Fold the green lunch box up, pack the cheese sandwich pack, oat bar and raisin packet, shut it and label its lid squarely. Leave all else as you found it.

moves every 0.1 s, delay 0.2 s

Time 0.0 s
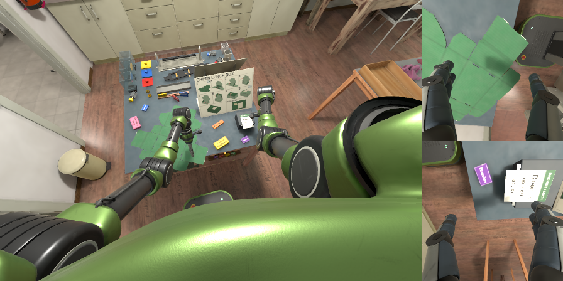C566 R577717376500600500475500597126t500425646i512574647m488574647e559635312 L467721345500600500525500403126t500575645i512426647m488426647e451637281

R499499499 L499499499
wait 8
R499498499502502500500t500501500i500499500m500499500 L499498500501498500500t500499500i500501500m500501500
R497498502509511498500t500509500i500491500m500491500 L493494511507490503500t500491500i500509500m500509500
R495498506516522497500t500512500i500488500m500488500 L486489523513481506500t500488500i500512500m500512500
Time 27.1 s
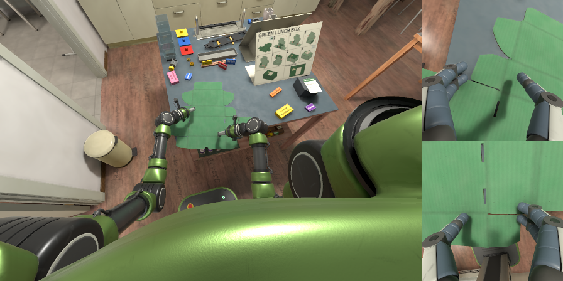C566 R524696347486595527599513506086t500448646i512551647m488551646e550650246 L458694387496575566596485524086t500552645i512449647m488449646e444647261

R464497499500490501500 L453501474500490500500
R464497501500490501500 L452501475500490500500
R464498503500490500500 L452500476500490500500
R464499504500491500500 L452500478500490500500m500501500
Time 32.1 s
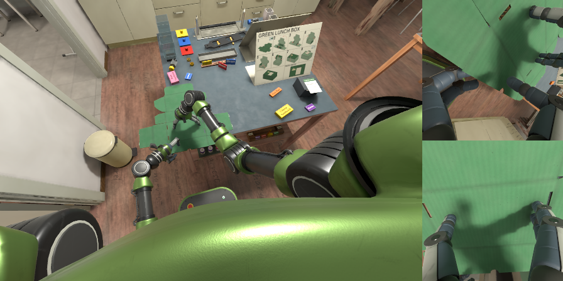C566 R464698366500600501598499522126t500425645i512575646m488575646e528641297 L455693327533582547547443567046t500531629i512464632m488471630e451647207

L518479524500522500500i500512497
L509483525500523500500i500512497
Rt500502500m500494502 L502487526500523500500i500513497
L497492526500523500500i500512497
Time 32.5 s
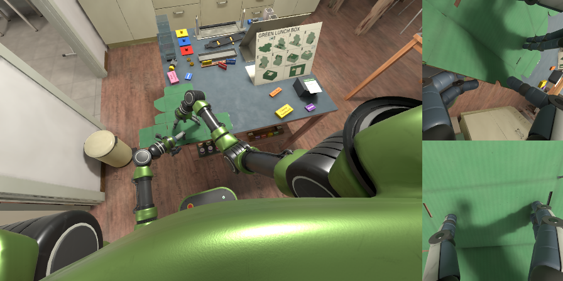C566 R464698366500600501598500522126t500425646i512574647m488575647e528641297 L463686333542581541559441556046t500531629i512464631m488471630e447649217

Ri500495502m500493502 L496496525500522500500
L495499522500520500500i500509498
L495502518500518500500
L496504516501516500500i500505499
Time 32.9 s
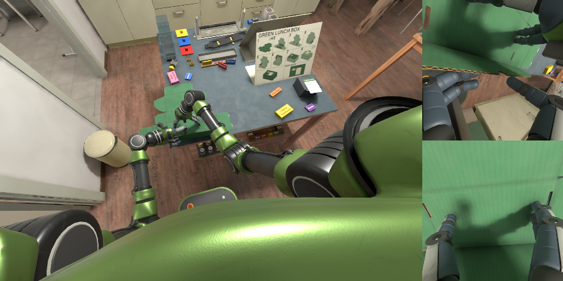C566 R464698366500600501598500522126t500425645i512574647m488575647e528641297 L463683340551581529570441541042t500531629i512472630m488471630e444651233

L496508517500516500500i500503499
L495514521500516500500i500501500
L495515520500514500500i500499501
L496511514500510500500i500498501
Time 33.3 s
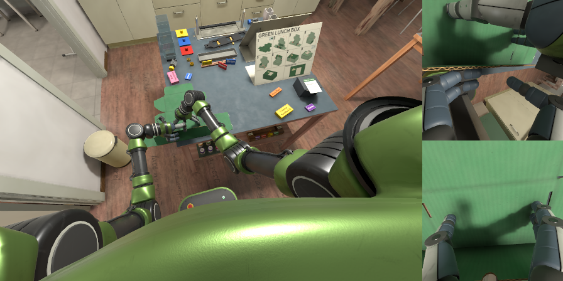C566 R464698366500600501598499522126t500425645i512574647m488574647e528641297 L461684345555581520576441528040t500531629i512476629m488471630e440650246

Li500497501
Li500496502
Ri500495501 L500502503i500495502
Li500493503
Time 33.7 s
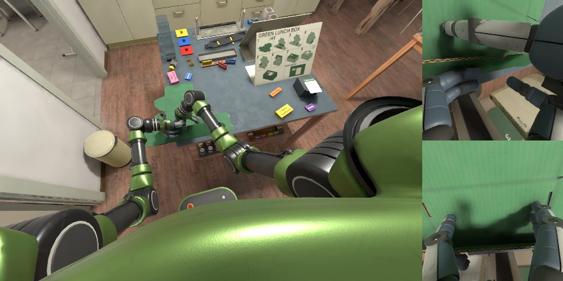C566 R464698366500600501598499522126t500425645i512574647m488574647e528641297 L460688349557581513579442519040t500531629i512476629m488471630e437648256

Rt500503502 L501497496501498500500i500493503
L502488483501491501500i500492503
Ri500495502 L499484471500486501500i500491502
L492487465500483501500i500493501
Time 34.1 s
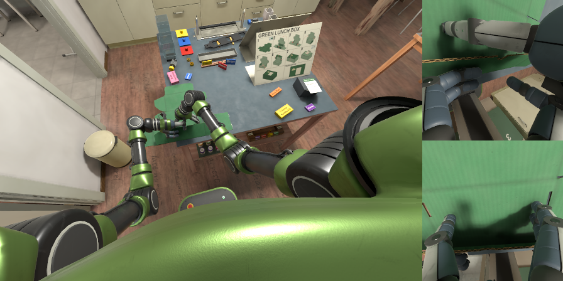C566 R464698367500600501598499521126t500424645i512574646m488574647e527641297 L460688350556582513579442520041t500531629i512475630m488471630e437648256

L485493465500482501500
Rt500504501 L480498468500482501500
Ri500496502 L478501472499483501500
L475503477499484501500
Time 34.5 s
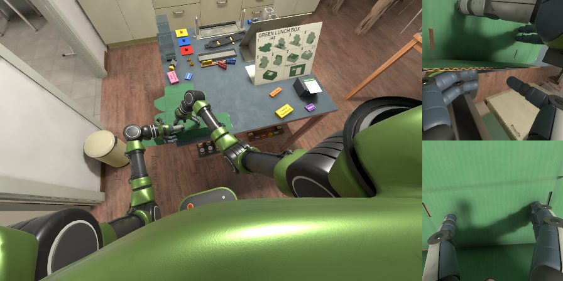C566 R464698366500600501598500521126t500424646i512574646m488574647e528641297 L458684341552582522576443532044t500531629i512468632m488471630e441651240

Rm500493502 L473503482499485501500i500503499
L472504485499485501500
Ri500495502 L476503488499488501500i500503499
L484502492499492501500
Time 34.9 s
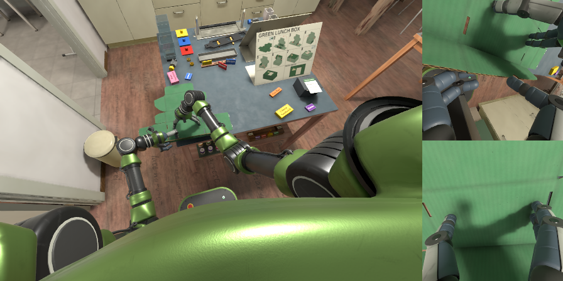C566 R464698366500600501598500521126t500425645i512574646m488574646e528641297 L451684333547583530569444546045t500531629i512467632m488471630e446651229

Rm500493503 L492501496500496501500i500501500
hold
hold
hold
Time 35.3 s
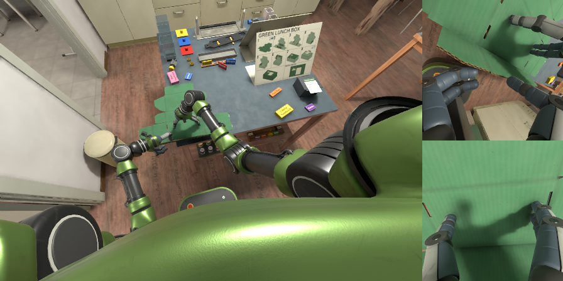C566 R464698366500600501598500521126t500425645i512574647m488574646e528641297 L444685331542584534565445553043t500531629i512469631m488471630e448650225

R502506497t500504502 L495499498503496501500
L489499496506492501500
L484498494509488502500
Ri500495502 L482499496510487501500
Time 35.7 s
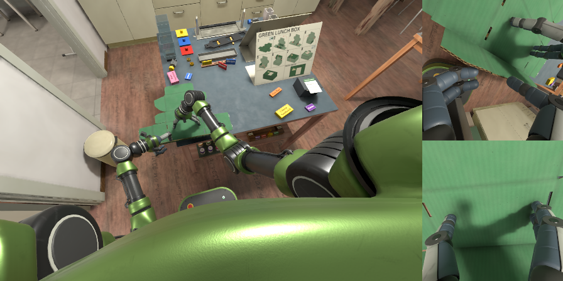C566 R464698366500600501598500521126t500425645i512574647m488574646e528641297 L444685330541583537564445554043t500531629i512470631m488471630e448650224

L482506507509489500500
L484513520
Rm500493503 L489515526504501499500
L495512525503508499500
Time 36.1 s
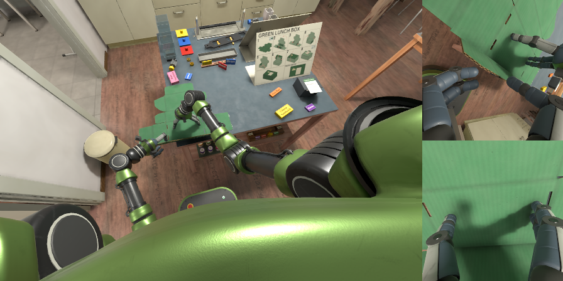C566 R464698366500600501598500521126t500425645i512574647m488574647e528641297 L438686331535580549557440556043t500531629i512470631m488471630e452649219

L499508522503513499500
L502505521502515500500
L504502524501517501500i500501500
L506499527500519502500
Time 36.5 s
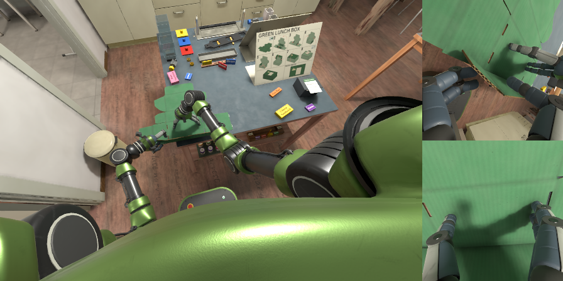C566 R464698366500600501598500521126t500425646i512574647m488574647e528641297 L436690338540577549561438549043t500531629i512469631m488471630e448651227

L508498529500521502500
L509497529500521502500
Rm500492502 L514497522499519502500
L519497513499517503500
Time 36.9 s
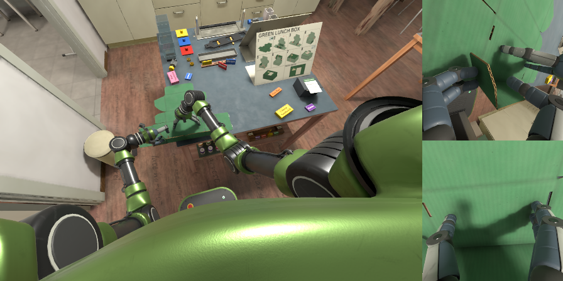C566 R464698366500600501598500521126t500425646i512574647m488574647e528641297 L438690346547578541570438536043t500531629i512469631m488471630e440651239

L524498506499515503500
L527499502499515503500
L531501497499515504500
L534504491499515504500
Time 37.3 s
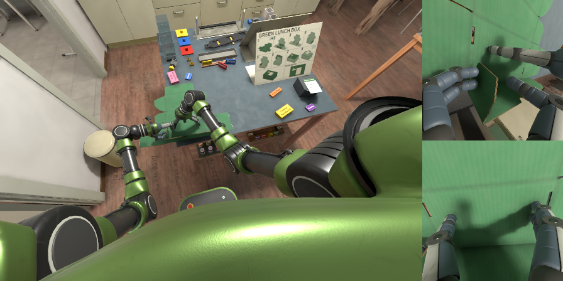C566 R464698366500600501598500521126t500425646i512574647m488574646e528641297 L444689351552580531577441523044t500531629i512470631m488469631e436649250

L533505486499511503500m500502500
Rm500493503 L527505483
L517503486
hold
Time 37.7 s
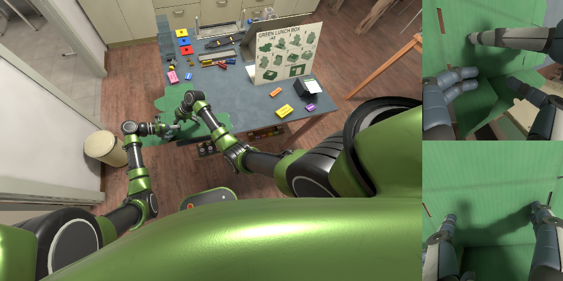C566 R464698366500600501598500521126t500425645i512574647m488574646e528641296 L454690348552582522582444512044t500531629i512470631m488470631e437649252

hold
L499499500
L490494507
L478488513
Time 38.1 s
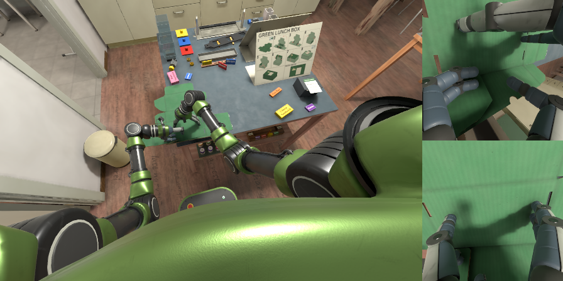C566 R464698366500600501598500521126t500425646i512574647m488574647e528641297 L457691345552582522583445511043t500531629i512470631m488471631e439649249

L465483511
L459482503
L463485489
L472489476m500499500
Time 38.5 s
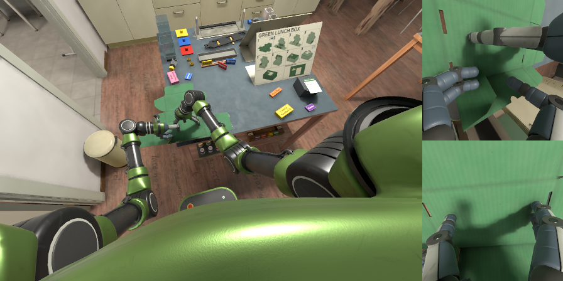C566 R464698366500600501598500521126t500425645i512574647m488574647e528641297 L450688348553582522582444511043t500531629i512470631m488471631e437649253

Rt500505502 L480492467
L483494468
R502506496504500501500 L479497490500497501500
R502506495509500502500t500505501 L474500516499494501500
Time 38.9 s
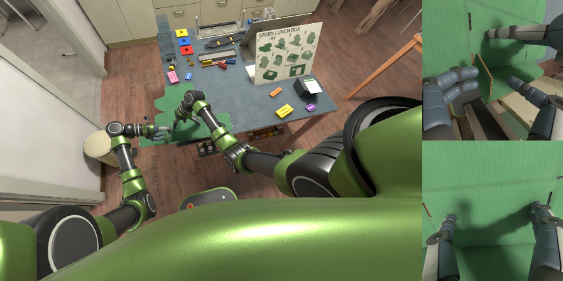C566 R464698366500600501598500521126t500425646i512574647m488574647e528641296 L441684342553582522582444511043t500531629i512470631m488470631e435649251

R502505494513500502500 L469503538498492501500
R503505493515499502500i500496501 L467505549498491501500
R503505493516499503500 L468508552499491501500
R503505493517500503500t500504502i500500499 L470510553500491502500
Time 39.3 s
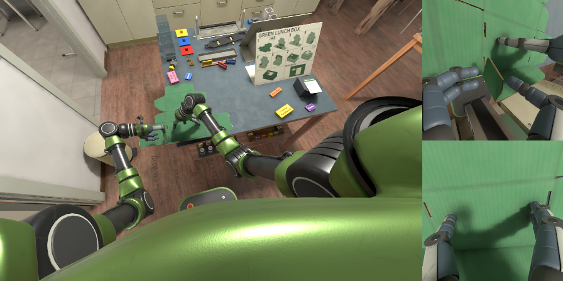C566 R464698366499599510598499521126t500426645i512572647m488575646e529643293 L433684346551583524582445516043t500531629i512470631m488470631e433648253

R503505493517500503500i500503499 L473514553501491503500
R504505493517500503500t500503502i500504499m500491503 L476517554502492503500
R504505493516500502500 L478520554503493503500
R503506494515500502500m500491503 L480523552504494503500
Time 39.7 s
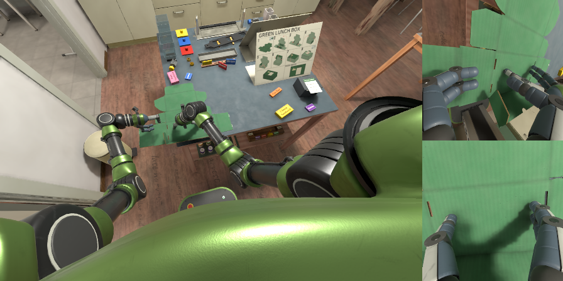C566 R464697365496596528598498521126t500426645i512572647m488575646e534646284 L423688362547583528581446524043t500531629i512470631m488470631e425643266

R503506495511500502500m500491503 L485530537505496499500
L490537521506497495500
L495533506506498494500
Rt500503501 L498521500
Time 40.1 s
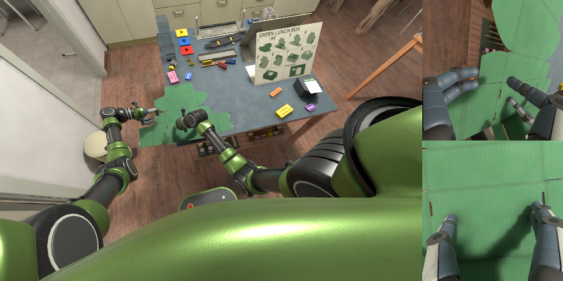C566 R464697364494590543598497521126t500425646i512574647m488574646e538649277 L417696378545583534580446526043t500531629i512470631m488470631e418634280

hold
L501503499
hold
Rm500490503
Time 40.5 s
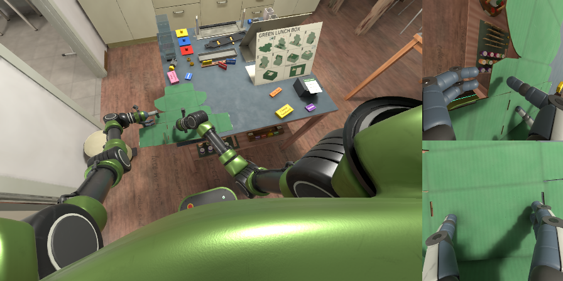C566 R464697364494590544598497521126t500425646i512574647m488575646e539649276 L416702379548579538577441525043t500531629i512470631m488470631e414628286

hold
Rt500502502
Rm500490504 L506499500500501499500
L514499501499502498500
R502506497t500502501 L521498503
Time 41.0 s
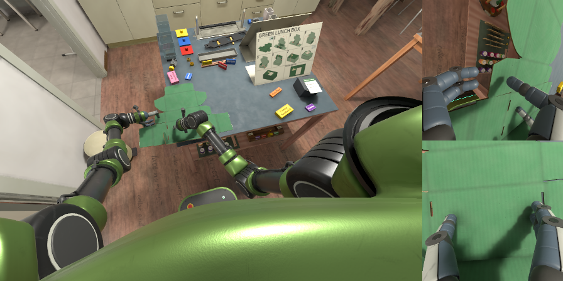C566 R464697364494589544598497521126t500425646i512574647m488574646e539649276 L416703379548579538577441525043t500531629i512470631m488470631e413628287

Rt500502500 L524498504499502498500
L520488503500503499500
L513474501500505500500
Rt500502500 L511464500500508501500
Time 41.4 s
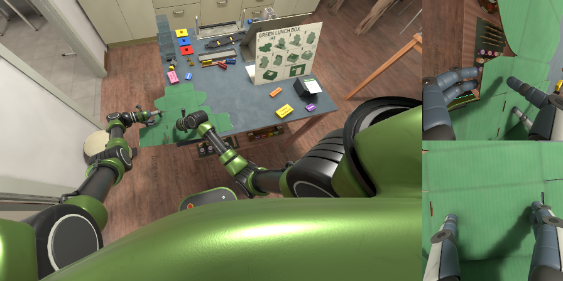C566 R464697364494589544598497521126t500425646i512574647m488574647e539649276 L421702379550578536576440524043t500531629i512470631m488470631e415628288

L514460499500510500500
L521464501501511499500
L528470502501512497500
L534479504501511498500i500501499
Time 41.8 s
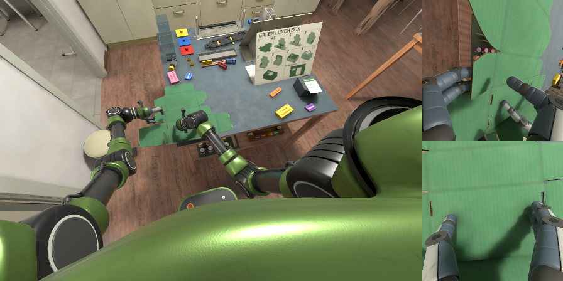C566 R464697364494589544598496521126t500425645i512574647m488574647e539649276 L425694380553578533578440519044t500531629i512469631m488470631e418631285

L538488506500509500500
L540500507499506503500i500502499
L539510507499503504500m500502499
L535520506499501505500i500501500
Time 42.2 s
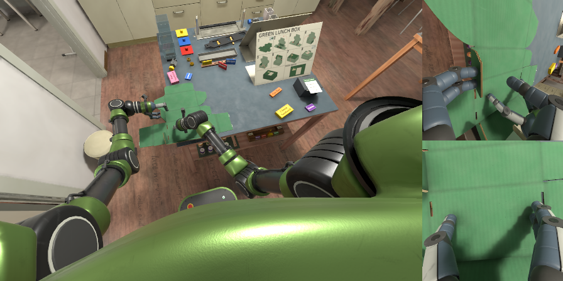C566 R464697364494589544598496521126t500425645i512574647m488574647e539649275 L435686381558577527578438509044t500531629i512470631m488469631e421630287

L529526505499500504500i500499500
Rm500490503 L520523503i500499500m500502500
hold
Rt500502501
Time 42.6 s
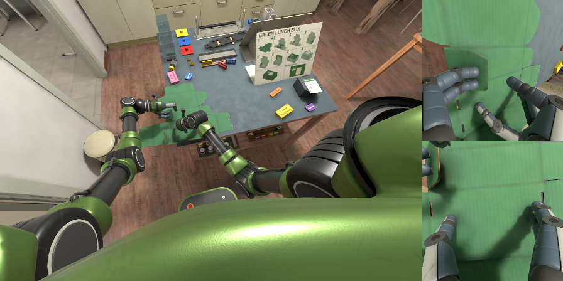C566 R464697364494589544598496521126t500425645i512574647m488574647e539649276 L445691383555580525581442508043t500531629i512471630m488470630e426630289

hold
L495493498m500500501
Rm500490503 L485480496
Rt500502502 L469474493501499499500
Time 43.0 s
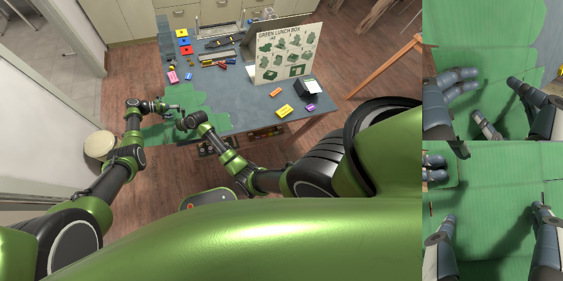C566 R464697364494589544598496521126t500425645i512574647m488574646e539649276 L448694384553581524582443508043t500531629i512470630m488471630e427629291

L456476490501498497500
L458490493505495496500
L469504500509491496500m500499500
L482514507514487496500
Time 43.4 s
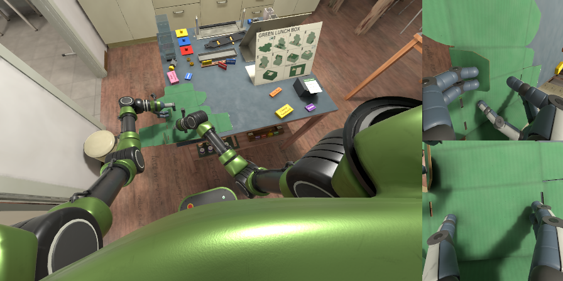C566 R464697364494589544598496521126t500425646i512574647m488574646e539649276 L441688382554580525581443509043t500531629i512470630m488471631e424631288

Rm500490504 L489520510516485497500
Rt500502500 L493528509513487498500
L497538506508491499500
L509534505
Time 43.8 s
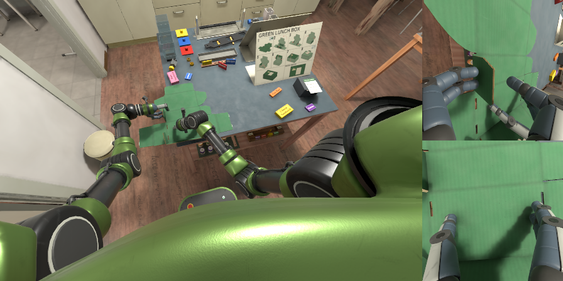C566 R464697364494589544598497521126t500425646i512574647m488574646e539649276 L433691384554574540578438510043t500531629i512470630m488470631e422633284

Rt500502500 L522523505502498501500
L525504504504501502500
L519486501509503504500
L511477497514506506500
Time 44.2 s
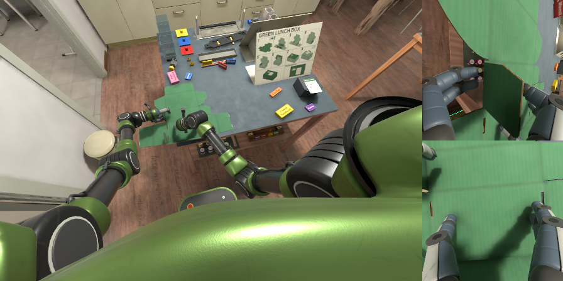C566 R464697364494589544598496521126t500425645i512574647m488574647e539649276 L434701386551570549576436512043t500531629i512470630m488470631e421631286

L506474493518508507500i500502500
L505476490520509509500i500505500
Rt500501501 L505477488521509510500i500508499
L506479485522507510500i500510498
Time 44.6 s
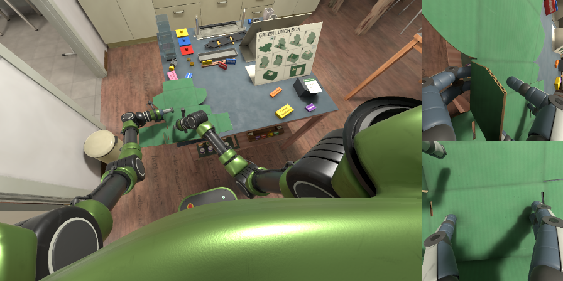C566 R464697364494589544598496521126t500425645i512574647m488574647e539649275 L438697386550568554579439504046t500531629i512465631m488470631e425636281

L506480482523505509500i500511497m500503498
Rt500501501m500489503 L506482480524503507500i500511497
L506484477524501506500i500510497m500505497
L506487477523501506500m500506497
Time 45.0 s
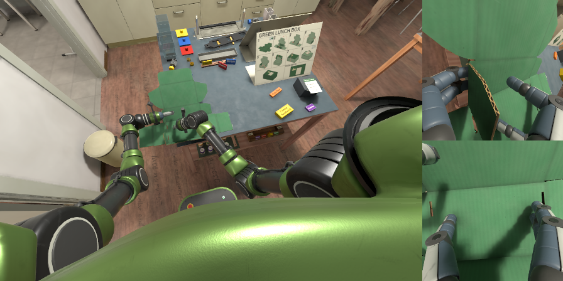C566 R464697364494589544598497521126t500425645i512574647m488574647e539649275 L440691382549558565584449482047t500531629i512467631m488467632e428641272

L506491476522500506500m500508497
L505493481518500504500
Rt500503501 Lm500511496
Li500501500
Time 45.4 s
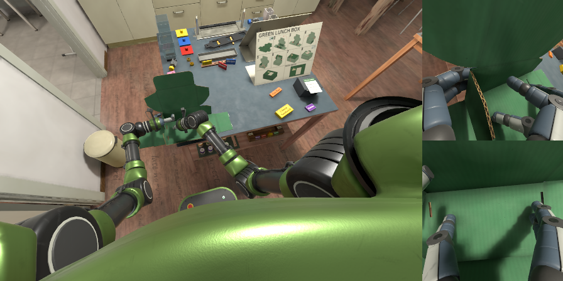C566 R464697364493590544598497522126t500424645i512574647m488573646e539649275 L441687377547545576587459471045t500531629i512473630m488465632e432646261

Rt500504501 Li500497501m500513495
Rt500504502 L500499505494500500500i500495502m500513495
R502506499500501500500t500505502m500491503 L498500514485500498500m500514495
L496503521478500496500i500497501m500513495
